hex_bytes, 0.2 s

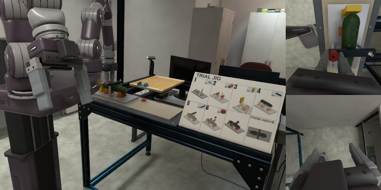R -148 150 407, 30 88 -36, -50 -17 -85, 94. L -204 350 1341, 1 100 -1, 72 0 70, 29. Base. Camera 477, 1 31 95, 100 -4 0

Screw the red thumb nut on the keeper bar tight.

80080080080080080000080080180080E804D52CAC800800800
